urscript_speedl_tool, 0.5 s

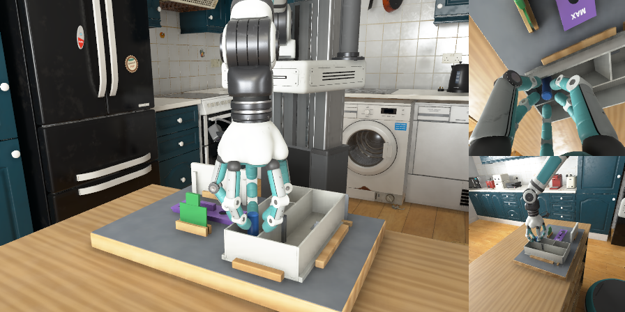R 25 231 535, 1 100 -1, 95 -1 -32, 42, tips 0 -29 146, 22 -7 146, 14 18 147, -20 28 147, -20 -7 147. Base. Camera 327, 0 25 97, 100 2 0

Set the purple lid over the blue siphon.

speedl(in_tool([0.000, 0.000, 0.000, 0.00, 0.00, 0.00]), a=5)
rq_move(117)
set_thumb([0.000, -0.046, -0.003])
set_index([0.000, 0.000, 0.000])
set_middle([0.000, 0.000, 0.000])
set_ring([-0.027, 0.037, -0.003])
set_little([0.000, 0.000, 0.000])
set_base([0.000, 0.000, 0.000])
